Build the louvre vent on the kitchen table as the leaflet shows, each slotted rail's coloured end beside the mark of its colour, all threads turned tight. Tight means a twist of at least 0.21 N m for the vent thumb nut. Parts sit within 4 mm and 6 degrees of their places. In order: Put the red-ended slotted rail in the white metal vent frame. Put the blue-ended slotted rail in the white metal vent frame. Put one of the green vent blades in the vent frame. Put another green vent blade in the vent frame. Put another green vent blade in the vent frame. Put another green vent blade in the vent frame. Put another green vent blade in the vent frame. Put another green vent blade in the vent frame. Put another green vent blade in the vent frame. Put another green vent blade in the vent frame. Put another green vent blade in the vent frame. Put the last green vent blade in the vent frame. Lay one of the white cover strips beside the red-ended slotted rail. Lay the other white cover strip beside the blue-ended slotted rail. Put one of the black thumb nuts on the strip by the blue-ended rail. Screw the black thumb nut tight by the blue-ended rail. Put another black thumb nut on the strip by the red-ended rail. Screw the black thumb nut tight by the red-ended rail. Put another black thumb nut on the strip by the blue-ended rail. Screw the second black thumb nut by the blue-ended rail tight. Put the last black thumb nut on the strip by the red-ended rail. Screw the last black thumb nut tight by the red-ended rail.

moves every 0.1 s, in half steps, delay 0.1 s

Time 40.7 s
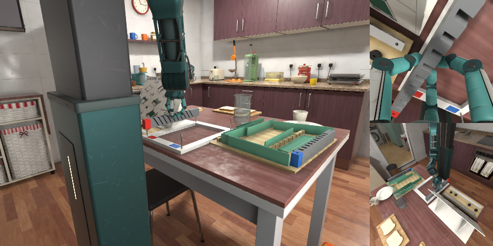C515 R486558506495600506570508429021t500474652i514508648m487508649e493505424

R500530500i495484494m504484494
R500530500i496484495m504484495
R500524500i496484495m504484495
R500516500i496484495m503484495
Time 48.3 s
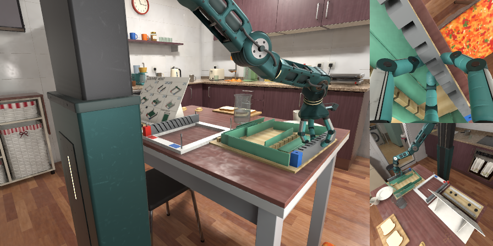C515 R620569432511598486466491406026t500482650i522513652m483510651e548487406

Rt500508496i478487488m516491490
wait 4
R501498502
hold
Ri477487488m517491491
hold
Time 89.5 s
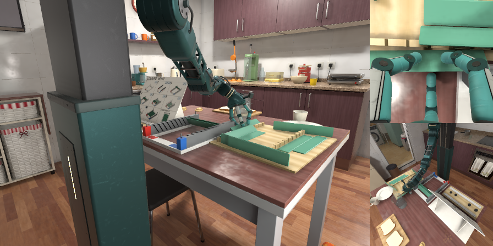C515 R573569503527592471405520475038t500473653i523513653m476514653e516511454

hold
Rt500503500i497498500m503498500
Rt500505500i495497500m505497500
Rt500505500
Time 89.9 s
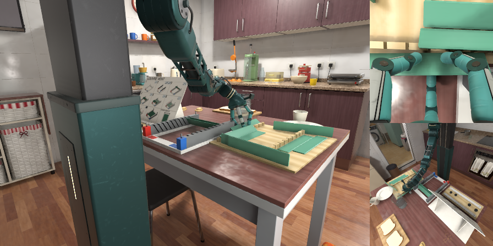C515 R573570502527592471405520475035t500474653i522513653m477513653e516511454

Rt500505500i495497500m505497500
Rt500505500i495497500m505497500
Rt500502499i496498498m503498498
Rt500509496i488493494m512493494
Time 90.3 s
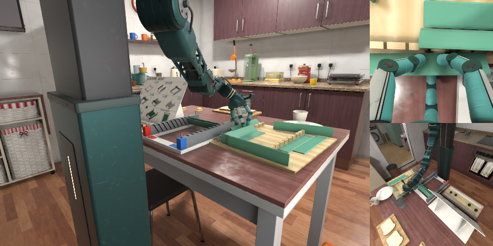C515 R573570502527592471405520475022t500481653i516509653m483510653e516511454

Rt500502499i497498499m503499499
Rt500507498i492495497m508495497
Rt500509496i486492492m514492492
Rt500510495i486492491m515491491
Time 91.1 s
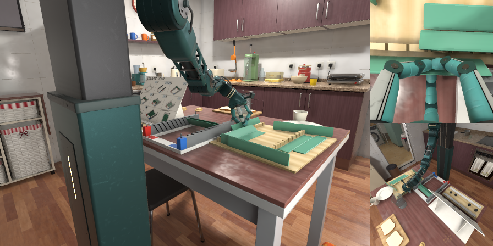C515 R574569502527592471405520475001t500493647i507504648m490506649e516512453

R507488493t500503499i491495494m513493493
R505488494t500501499i492496495m511494494
Rt500501500i493496496m510494495
Rt500501500i494496496m510494495
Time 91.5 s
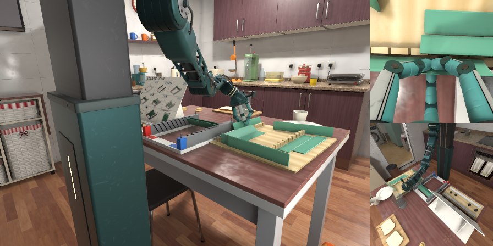C515 R575566500527592471405520475002t500492648i506504649m490506650e516513452

Rt500501500m509495495
Rt500505497i489493492m515491491
Rt500506496i487493491m516491490
Rt500507496
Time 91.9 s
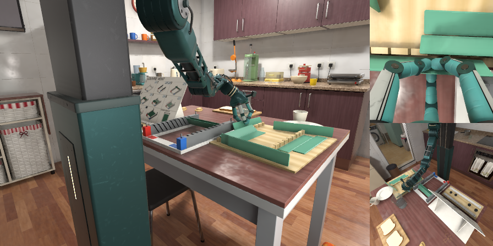C515 R575566500527592471405520475002t500492648i507504649m490506650e516513452

hold
Rm516491490
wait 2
R500486500
R499472498
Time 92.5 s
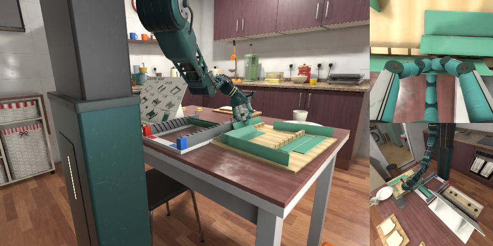C515 R575566500527592471405520475001t500493648i506504649m490506650e516513452

R498452497
R493438493
R490428490
R486428487t500507496i486492490m518490488
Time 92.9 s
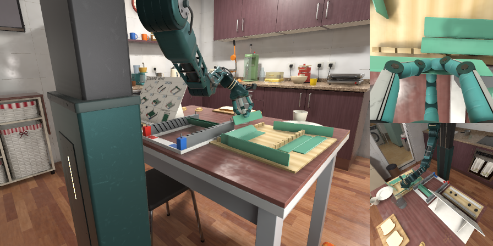C515 R574556499527592472405520475001t500493648i506504649m490506650e516514451

R490442490t500509494i483490487m520488486
R494460495t500511493i481489485m523487483
R498482497t500510494i482490486m521488485
Rt500505497i487493491m516491490
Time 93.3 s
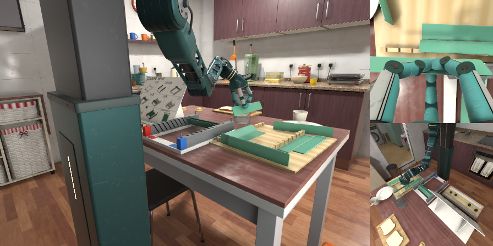C515 R572545498527592471405520475001t500493647i506503648m490506650e515515451

R500500500
hold
R500498500t500506497
R500494500e499496498
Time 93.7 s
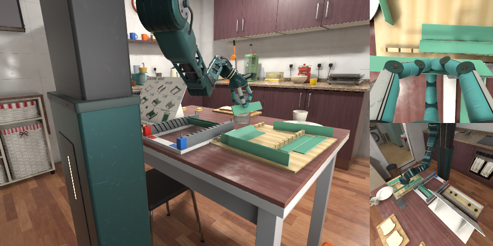C515 R572545498527592471405520475001t500492648i506504649m490506650e515514452

R500484500e499486498
R500472500e499472498
R500460500e499462498
R499452498e500456500
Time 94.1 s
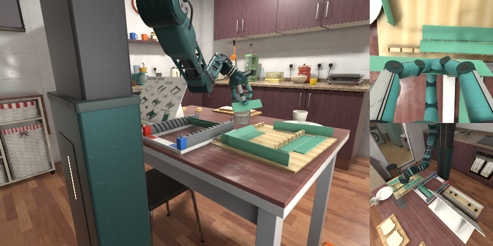C515 R572542498527592471405520475001t500492648i506504649m490506650e515512452

R499444498e501454502
R500448500e501454502
R501454502e500456500
R500460500e500458500
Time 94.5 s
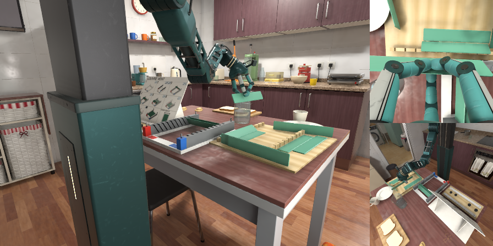C515 R572531498527592471405520475001t500492648i506504649m490506650e515502452

R500458500e499458498
R500456500e500458500
R500458500e500458500
R500460500e499460498
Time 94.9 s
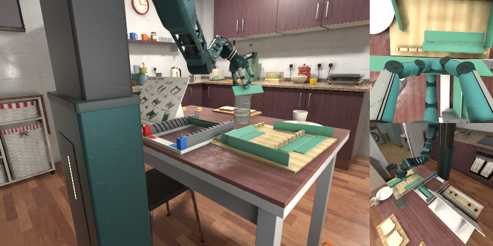C515 R572522498527592471405520475001t500492648i506504649m490506650e515494452

R500462500e499460498
R500458500e500460500
R500460500e500460500
R500458500e500460500
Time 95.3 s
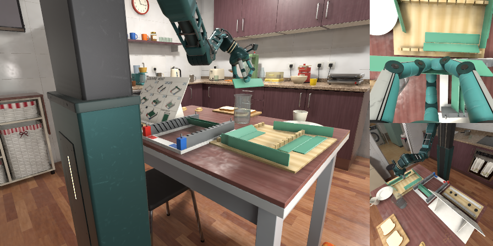C515 R572514498527592471405520475001t500492648i506504649m490506650e515485452

R500462500e499460498
R500458500e499458498
R500458500e499458498
R500458500e499458498
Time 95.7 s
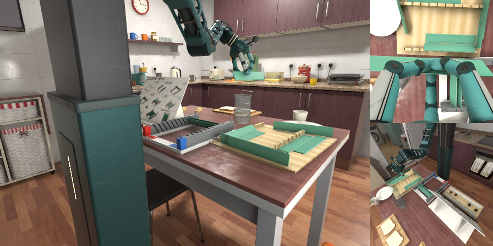C515 R572505498527592471405520475001t500492648i506504649m490506650e515477452

R499458498e499458498
R499460498e499458498
R500466500e499460498
R500478500e499472498
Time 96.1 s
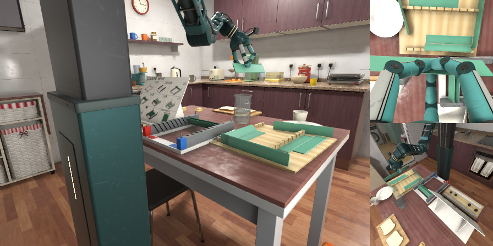C515 R572497498527592471405520475001t500492648i506504649m490506650e515468452

Re499486498
hold
hold
hold
R489506498507506503500
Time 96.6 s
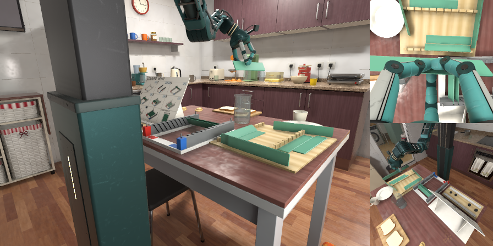C515 R572495498527592471405520475001t500492648i506504649m490506650e515464451

R476516497513512505500
R457532493521524510500
R441544492530534511500
R427558490535542512500
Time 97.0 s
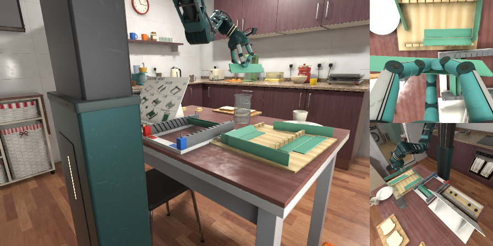C515 R567499497521595477403518484001t500492648i506504649m490506650e514467450

R419564488538546513500
R414566489540548512500
R416566490541550510500t500508495i485491489m519489487
R416566490540552509500t500507496i486492490m517490489
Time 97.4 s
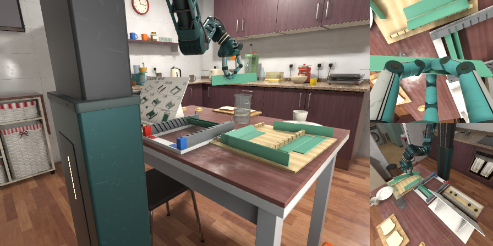C515 R551512496509600499402509519001t500492648i506504649m490506650e508478441

R417566492539552507500t500508495i485491488m519489487
R415566493538552505500t500507496i486492490m517490489
R413568494537554501500t500506497i487493491m516491490
R413568494535556498500
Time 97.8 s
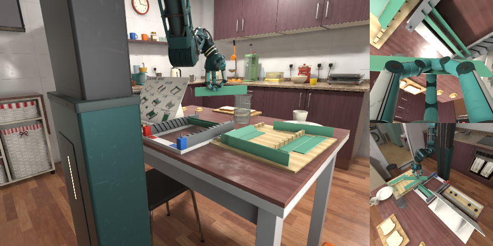C515 R534525495509597524415494553001t500493648i506504648m490506650e499487429

R414566496533556494500t500507496i486492490m518490489
R414566496529558492500t500509494i483490487m520488486
R416566497526558489500t500511493i481489485m523487484
R426566502521554488500t500512492i480488484m524486482
